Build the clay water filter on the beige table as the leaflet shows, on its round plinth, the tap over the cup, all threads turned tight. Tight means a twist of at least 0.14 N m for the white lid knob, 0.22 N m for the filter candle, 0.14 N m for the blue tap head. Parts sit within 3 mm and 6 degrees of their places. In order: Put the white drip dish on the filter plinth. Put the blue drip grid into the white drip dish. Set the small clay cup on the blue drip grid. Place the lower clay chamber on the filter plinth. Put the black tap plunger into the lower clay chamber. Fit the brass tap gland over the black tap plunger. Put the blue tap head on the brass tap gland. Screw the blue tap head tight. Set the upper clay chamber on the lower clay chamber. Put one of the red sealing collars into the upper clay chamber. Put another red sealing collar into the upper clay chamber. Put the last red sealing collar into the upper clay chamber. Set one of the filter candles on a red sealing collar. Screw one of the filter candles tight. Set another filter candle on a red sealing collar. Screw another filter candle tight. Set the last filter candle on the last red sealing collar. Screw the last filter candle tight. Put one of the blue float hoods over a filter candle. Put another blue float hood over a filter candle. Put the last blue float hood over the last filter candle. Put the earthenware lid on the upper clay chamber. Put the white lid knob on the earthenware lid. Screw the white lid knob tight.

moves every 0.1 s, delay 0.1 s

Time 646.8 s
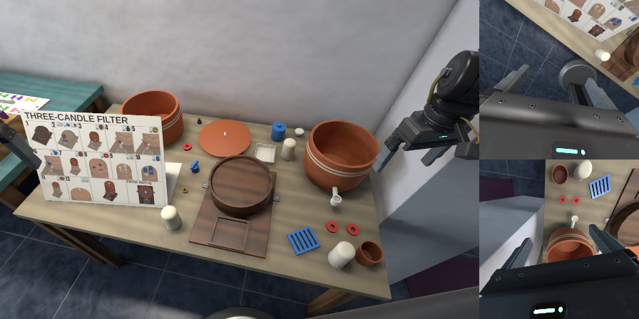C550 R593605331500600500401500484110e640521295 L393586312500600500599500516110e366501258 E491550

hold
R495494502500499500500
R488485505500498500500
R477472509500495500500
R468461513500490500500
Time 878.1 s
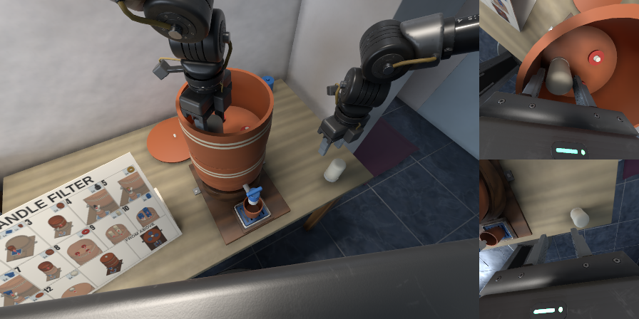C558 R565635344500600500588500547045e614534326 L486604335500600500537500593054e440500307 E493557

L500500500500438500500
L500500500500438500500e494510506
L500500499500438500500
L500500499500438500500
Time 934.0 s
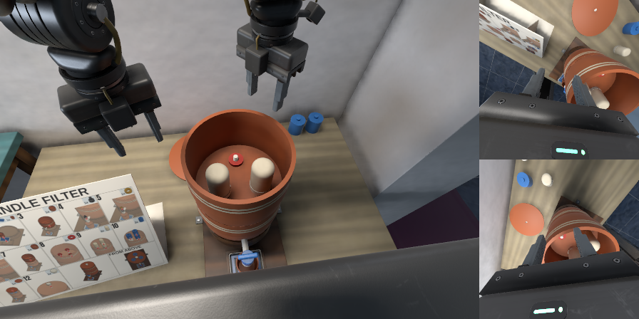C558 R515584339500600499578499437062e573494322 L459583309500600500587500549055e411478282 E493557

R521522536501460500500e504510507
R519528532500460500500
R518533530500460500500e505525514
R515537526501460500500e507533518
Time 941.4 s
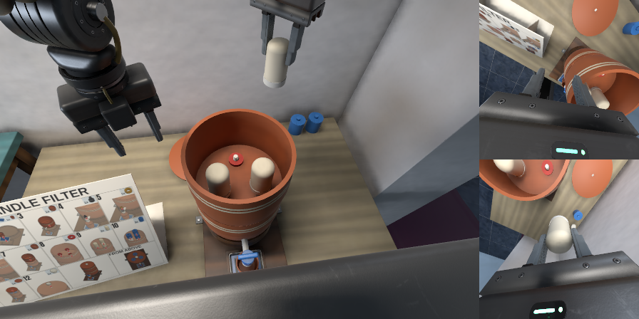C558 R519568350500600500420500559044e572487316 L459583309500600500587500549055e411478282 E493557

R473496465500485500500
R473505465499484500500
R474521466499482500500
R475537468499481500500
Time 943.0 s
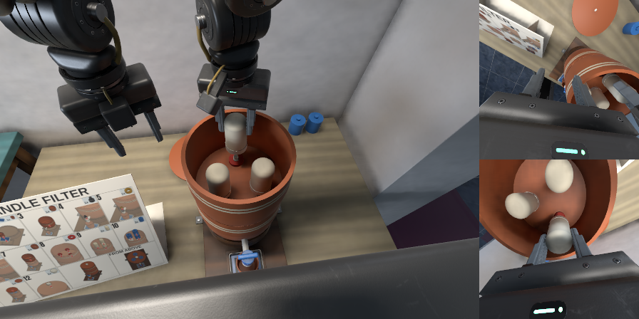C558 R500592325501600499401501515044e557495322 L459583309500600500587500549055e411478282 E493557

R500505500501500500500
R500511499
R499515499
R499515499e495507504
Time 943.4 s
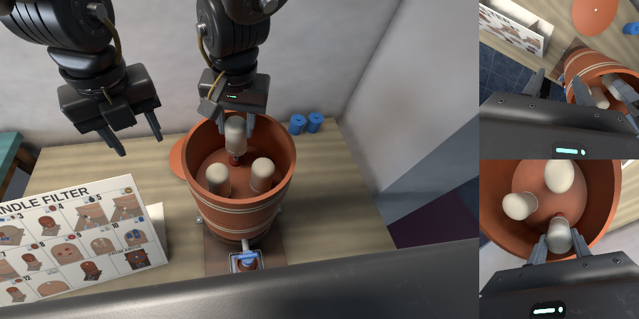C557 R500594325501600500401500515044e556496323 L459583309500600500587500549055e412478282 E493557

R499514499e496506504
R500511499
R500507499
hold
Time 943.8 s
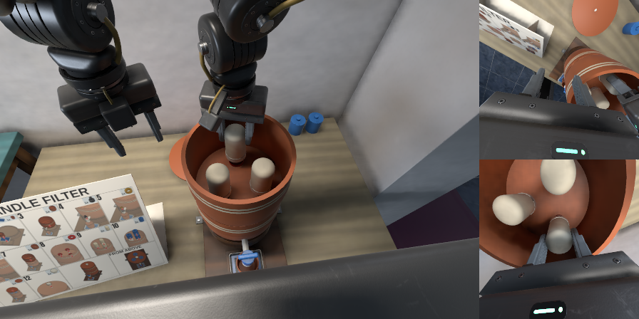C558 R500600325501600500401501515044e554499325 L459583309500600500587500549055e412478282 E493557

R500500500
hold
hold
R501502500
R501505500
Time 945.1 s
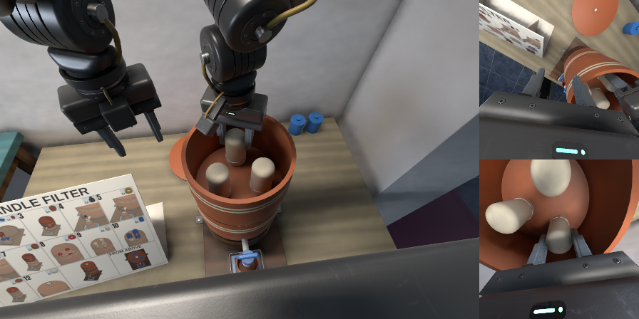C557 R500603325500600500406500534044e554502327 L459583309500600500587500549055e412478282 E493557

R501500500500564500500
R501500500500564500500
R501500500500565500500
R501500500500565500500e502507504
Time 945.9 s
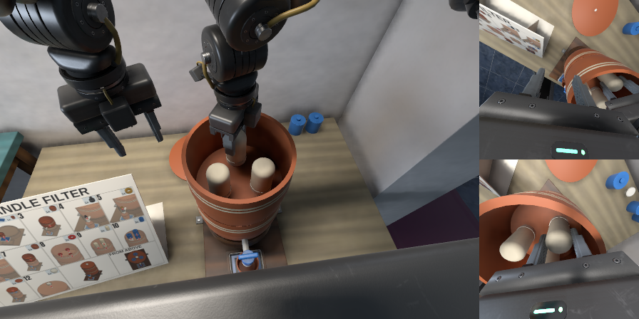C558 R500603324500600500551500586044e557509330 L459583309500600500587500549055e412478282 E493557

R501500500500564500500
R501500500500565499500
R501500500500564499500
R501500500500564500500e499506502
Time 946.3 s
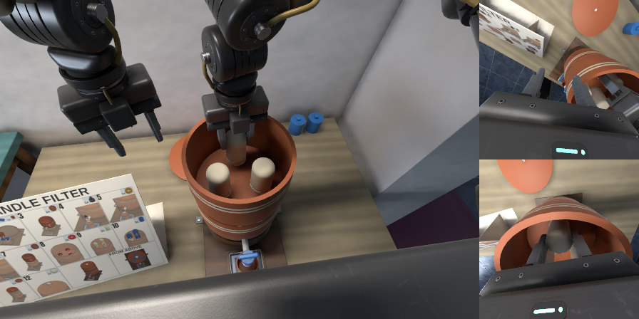C557 R500603324500600500599500515044e557512332 L459583309500600500587500549055e412478282 E493557

R500500500500564500500e498496498
R500500500500564500500e497494497
R500500500500564500500
R500500500500565500500
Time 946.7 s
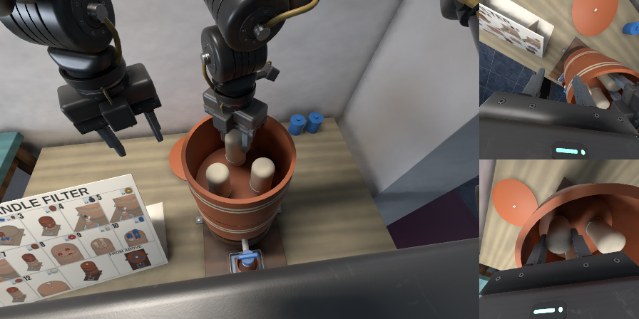C557 R500603325500600500575500434044e557512332 L459583309500600500587500549055e412478283 E493557

R500500500500565500500e499499499
R500500500500564500500e498493497
R500500500500564500500
R500500500500564500500e501503502
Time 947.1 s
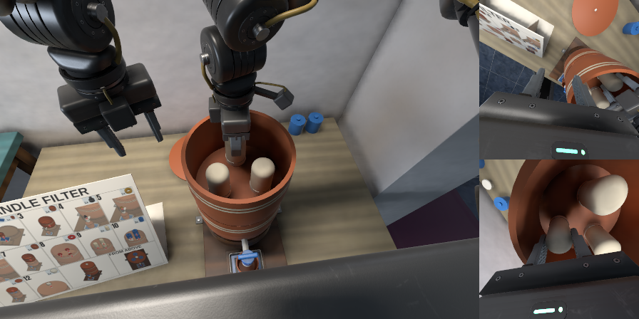C557 R500603325500600500497500400044e557512332 L459583309500600500587500549055e412478282 E493557

R500500500500560500500
R500500500500540500500
R500500500500517500500
hold
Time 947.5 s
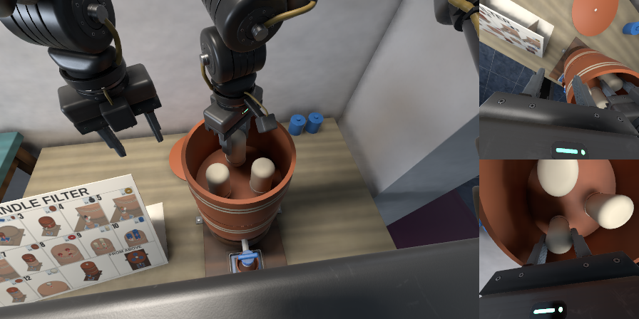C558 R500603324500600500435500424044e557514333 L459583309500600500587500549055e412478282 E493557

hold
R500500500500500500510
hold
hold
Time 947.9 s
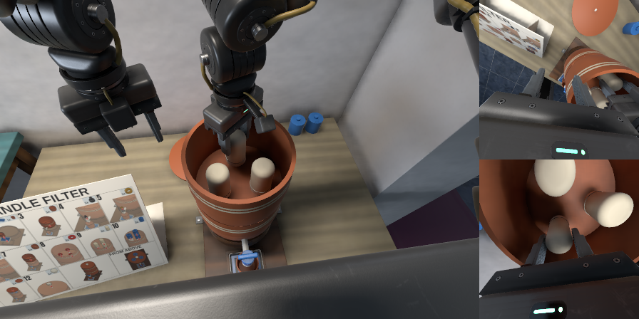C557 R500603324500600500434500425054e557514333 L459583309500600500587500549055e412478282 E493557

hold
R501500500500496500500
R501500500500477500500
R500500500500456500500e500493497
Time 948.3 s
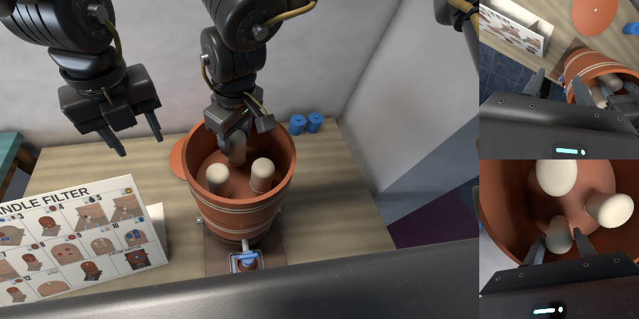C558 R500603325500600500438500422054e557514333 L459583309500600500587500549055e412478282 E493557

R500500500500442500500
R500500500500440500500
R500500500500439500500e499492496
R500500499500439500500
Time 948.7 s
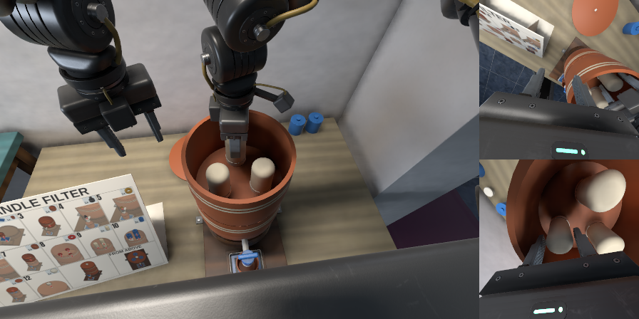C557 R500603325500600500509500400054e557512332 L459583309500600500587500549055e412478282 E493557

R500499499500439500500
R500499500500439500500
R500500500500439500500e497492496
R500500500500439500500
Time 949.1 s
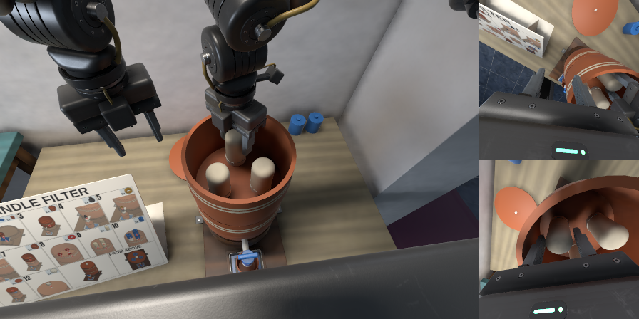C557 R500603325500600500580500440054e556509330 L459583309500600500587500549055e412478282 E493557

R500500500500439500500
R500500500500439500500e497492495
R500500500500440500500
R500499500500439500500
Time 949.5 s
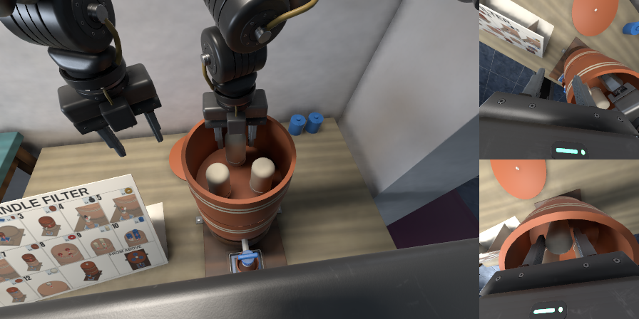C558 R500604325500600500598500520054e555506329 L459583309500600500587500549055e412478282 E493557

R500499500500440500500
R500500500500439500500e498492495
R500500500500439500500
R500500499500439500500
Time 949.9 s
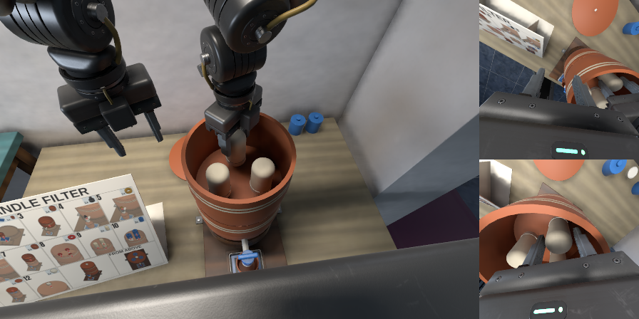C558 R500603325500600500551500586054e554503327 L459583309500600500587500549055e411477282 E493557

R500500499500440501500e497492495
R500500500500439501500
R500499501500439500500
R500500500500443500484
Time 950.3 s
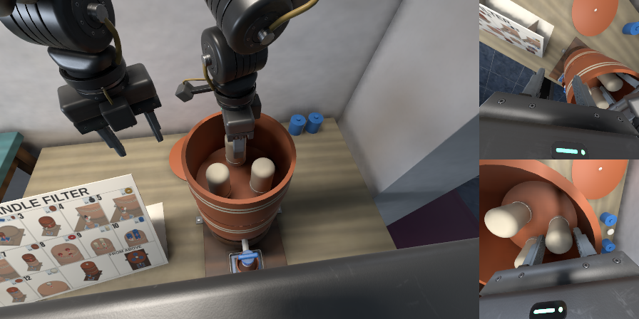C557 R500604325500600500470500595054e553500325 L459583309500600500587500549055e412478282 E493557

R500500500500462500500
R500500500500484500500
hold
R500500500500504500500
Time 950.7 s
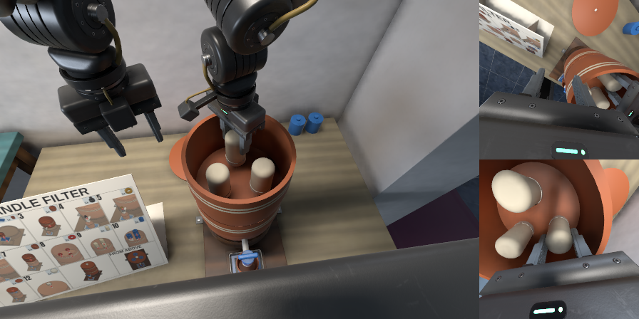C557 R500604325500600500432500574044e552498324 L459583309500600500587500549055e412478282 E493557

R500500500500524500500e501500500
R500500500500545500493
R500500500500558500504
R500500500500561500500
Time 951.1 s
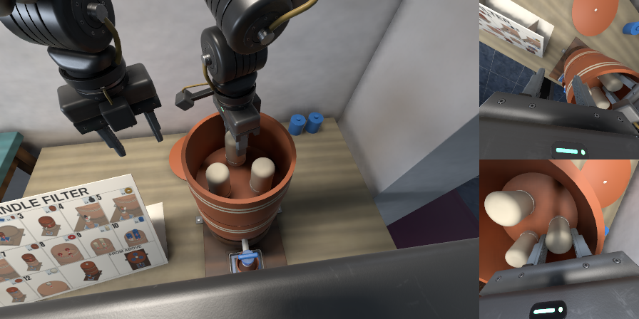C557 R500603325500600500467500594044e552499324 L459583309500600500587500549055e412478282 E493557

R500500500500562500500e503506504
R500500500500562500500
R500500500500561500500
R500500500500561500500
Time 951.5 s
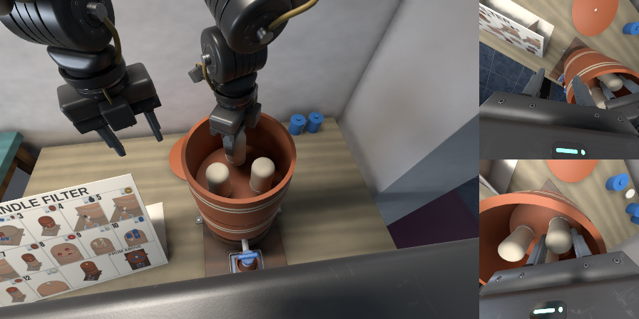C557 R500603324500600500549500587044e554502326 L459583309500600500587500549055e412477282 E493557

R500500501500561500500e502506504
R500500501500561500500
R500500501500561500500
R500500501500562500500e503507504
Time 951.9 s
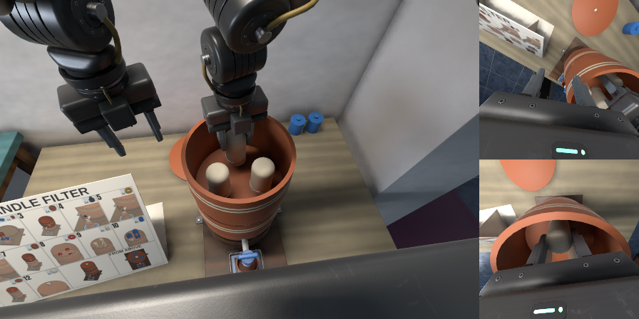C557 R500603325500600500597500523044e555505328 L459583309500600500587500549055e412478282 E493557

R500500501500562500500
R500500501500562500500
R500500501500561501500e503506504
R500500501500562501500
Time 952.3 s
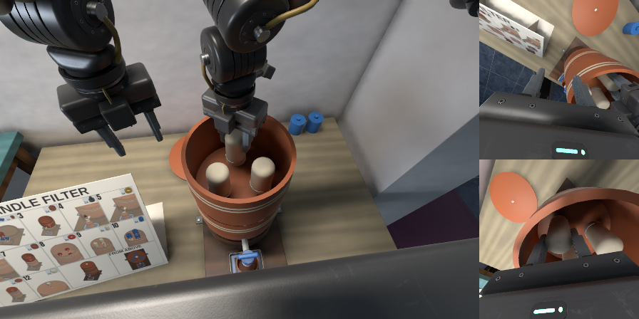C557 R500603324500600500582500442044e556508330 L459583309500600500587500549055e412477282 E493557

R500500501500562500500
R501500501500562501500
R501500500500561501500e503505502
R501500500500562500500
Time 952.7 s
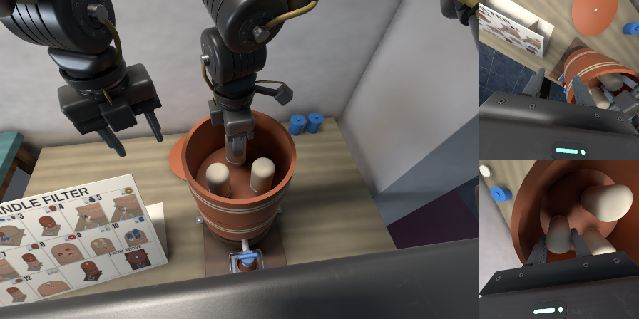C557 R500604324500600500511500401044e556511332 L459583309500600500587500549055e412478283 E493557

R501500500500562500500
R501500500500558500500
R501499500500537500500
R501499500500517500500
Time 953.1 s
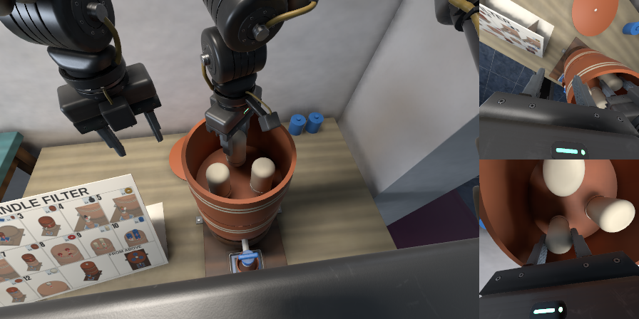C558 R500604324500600500437500423044e557514333 L459583309500600500587500549055e412478282 E493557

hold
hold
hold
R501499500500499500510
hold
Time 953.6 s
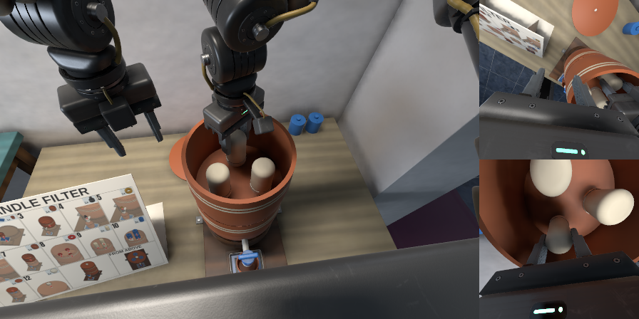C558 R500604324500600500431500428044e557514333 L459583309500600500587500549055e412478282 E493557

hold
hold
R499500500500487500500
R499500500500465500500e499493497
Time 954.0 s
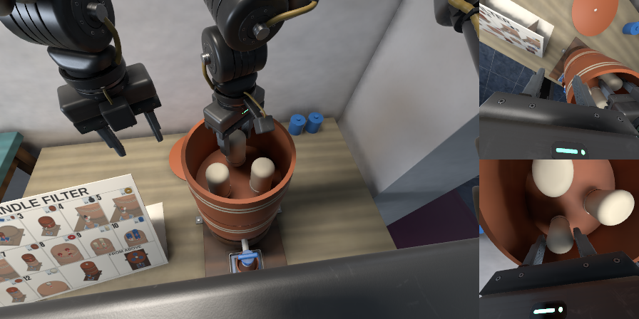C557 R500603325500600500431500427054e557514333 L459583309500600500587500549055e411478282 E493557

R500500500500447500500
R500500499500440500500
R500500499500439500500
R500500500500439500500e498492496
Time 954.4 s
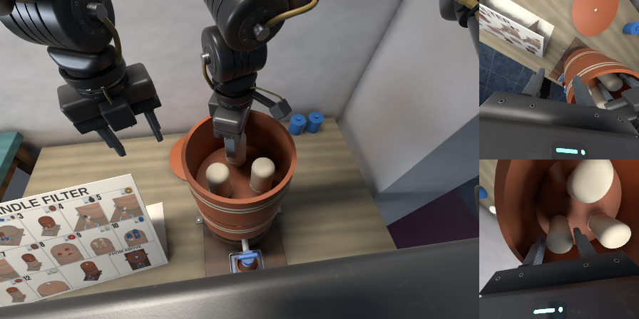C557 R500603325500600500486500401054e557512332 L459583309500600500587500549055e412478282 E493557

R500500500500439500500
R500500500500439500500
R500500500500439500500e498492496
R500500500500438500500
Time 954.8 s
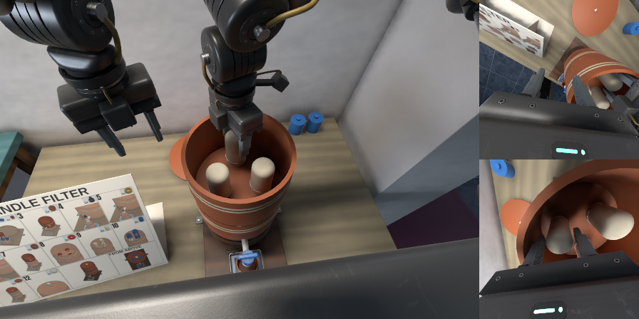C558 R500603325500600500564500423054e556509331 L459583309500600500587500549055e412477282 E493557

R500500500501438500500
R500499499500439501500e499492496
R500499500500438500500
R500500500500438500500
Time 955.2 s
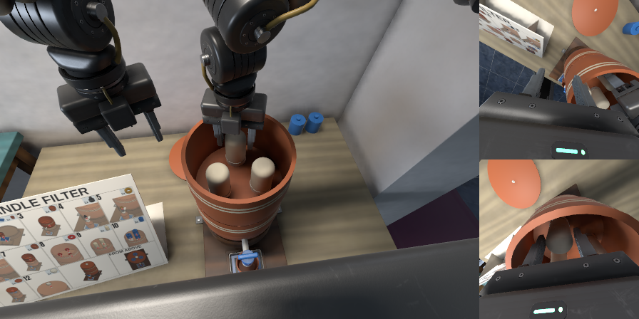C558 R500604325500600500600500497054e555506329 L459583309500600500587500549055e412478282 E493557

R500500500500439500500e498492495
R500500500500439500500
R500500500500439500500
R500500499500439500500
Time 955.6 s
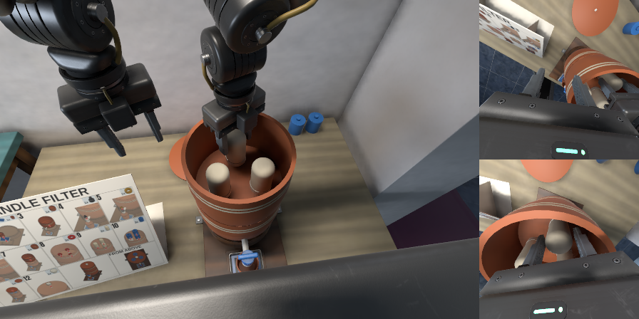C558 R500603325500600500568500573054e554503327 L459583309500600500587500549055e412478282 E493557

R500499500500438500500e497491494
R500500500500438500500
R501500500500439500500
R500500500500439501500e498492495
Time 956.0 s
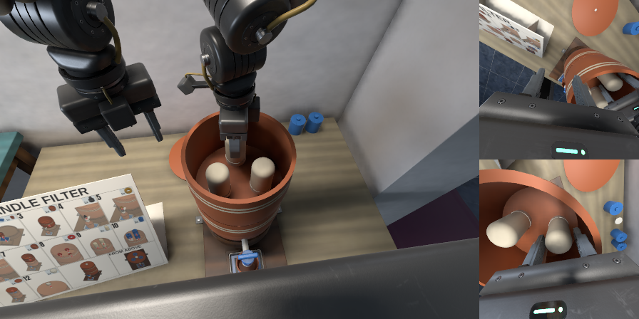C558 R500603325500600500490500600054e553500325 L459583309500600500587500549055e411477282 E493557

R500500500500451501484
R500499500500474500500
hold
hold
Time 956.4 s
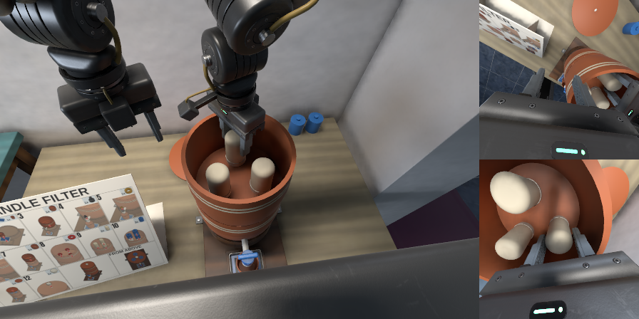C557 R500604325500600500433500574044e552498323 L459583309500600500587500549055e411478282 E493557

hold
R500500500500500500493
R500500500500513500504
R500500500500535500500
R500500500500553500500
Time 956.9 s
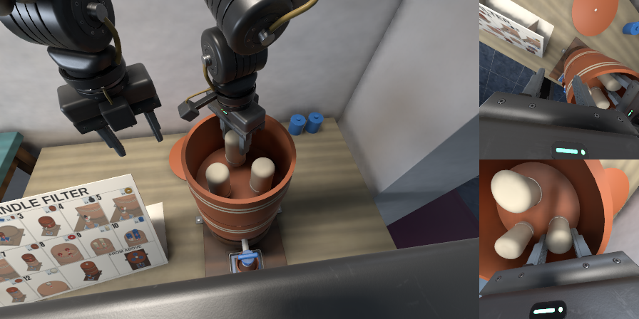C557 R500604325500600500436500577044e552498324 L459583309500600500587500549055e412478282 E493557

R500500500500560500500e503506504
R500500500500562500500
R500500500500562500500
R500500500500562500500
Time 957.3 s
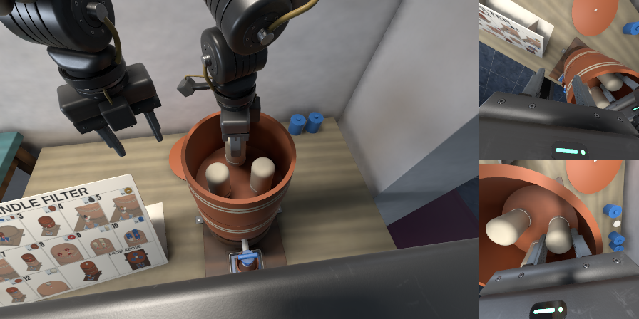C557 R500604324500600500507500600044e553501325 L459583309500600500587500549055e411477282 E493557

R500500500500562500500e502505504
R500500500500562500500
R500500501500562500500
R500500501500562500500
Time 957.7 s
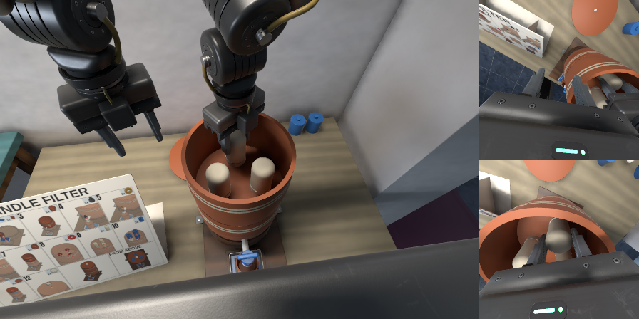C557 R500604324500600500579500561044e554504327 L459583309500600500587500549055e411478282 E493557

R500500501500562501500e503507504
R500500501500562501500
R500500501500562501500
R500500501500562501500e504507504
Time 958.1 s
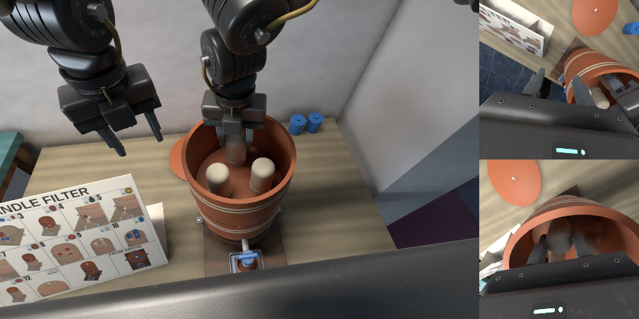C557 R500604324500600500598500481044e555507329 L459583309500600500587500549055e412478282 E493557

R500500501500561501500
R500500501500562501500
R500500501500561501500e504507504
R501500501500561501500
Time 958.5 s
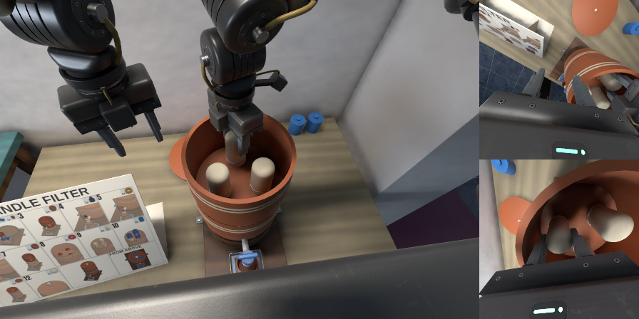C557 R500604325500600500551500414044e556510331 L459583309500600500587500549055e412478282 E493557

R501500500500561501500
R501499500500561501500e504507503
R501499500500562501500
R501499500500549500500
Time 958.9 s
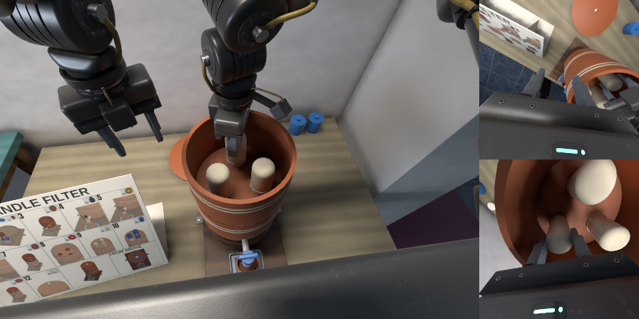C558 R500604324500600500470500405044e557513332 L459583309500600500587500549055e412478282 E493557

R501499500500527500500
hold
hold
hold
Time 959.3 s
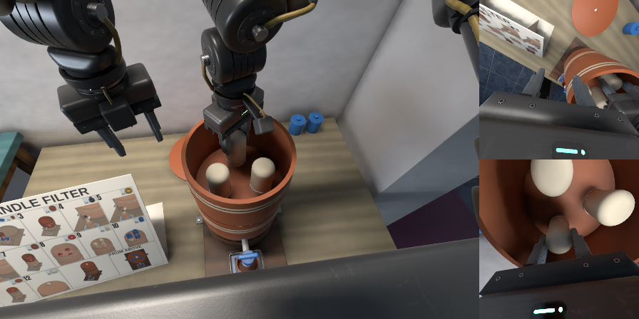C558 R500604324500600500431500427044e557515333 L459583309500600500587500549055e412478282 E493557

R501499500500500500510
hold
hold
R500500500
R499500500500487500500
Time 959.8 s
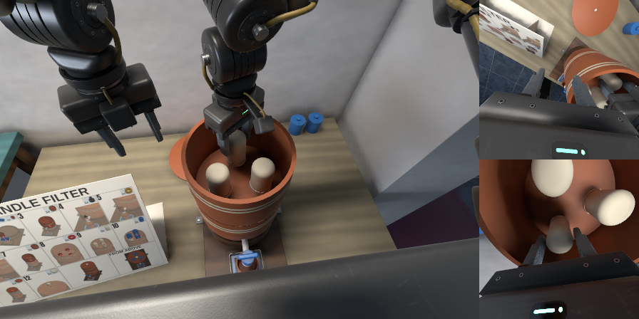C558 R500604325500600500431500427054e557515333 L459583309500600500587500549055e411478282 E493557

R499500500500465500500e499493497
R500500500501447500500
R500500499500440500500
R500500499500438500500
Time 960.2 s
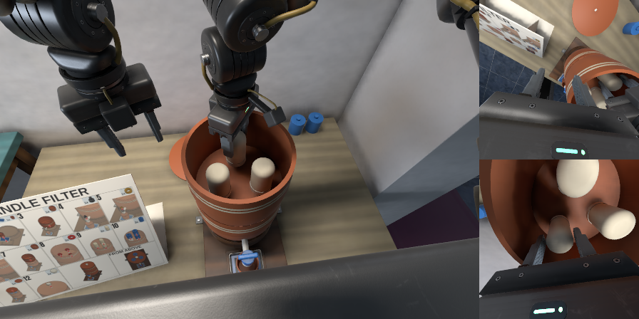C558 R500604325500600500465500406054e557513332 L459583309500600500587500549055e412478282 E493557

R500500500500438500500e499493497
R500500500500438500500
R500500500500439500500e498490495
R500500499500439500500
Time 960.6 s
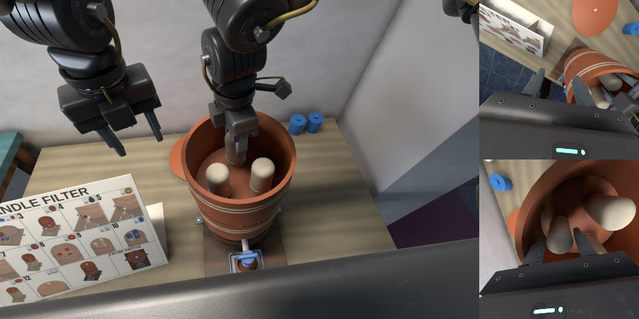C558 R500604325500600500547500412054e556510331 L459583309500600500587500549055e411478282 E493557

R500499499500439500500
R500499500500439500500
R500500500500438500500e498491496
R500500500500438500500
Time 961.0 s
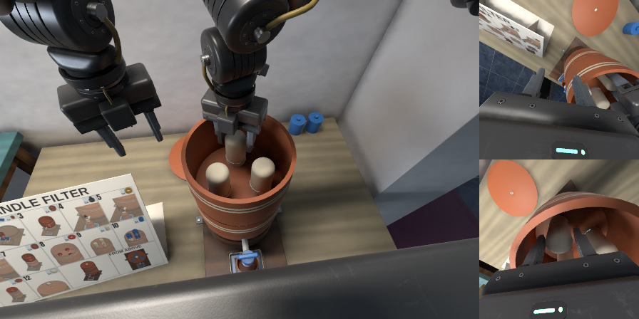C557 R500604325500600500597500476054e555507330 L459583309500600500587500549055e412478282 E493557

R500500500500439500500
R500500500500439501500e499492495
R500500500500438501500
R501499500501438500500
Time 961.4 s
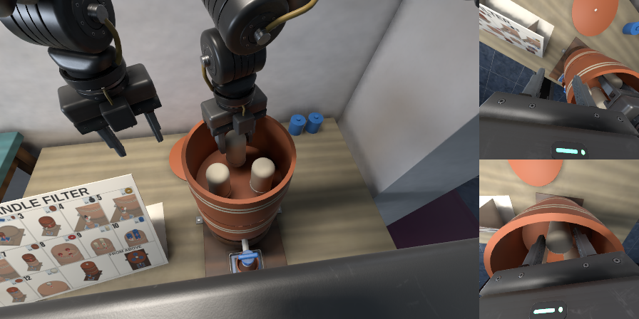C557 R500604325500600500582500557054e554504328 L459583309500600500587500549055e412478282 E493557

R501499500501439500500
R500500500500439500500
R500500500500439500500e496492494
R500500500500439500500
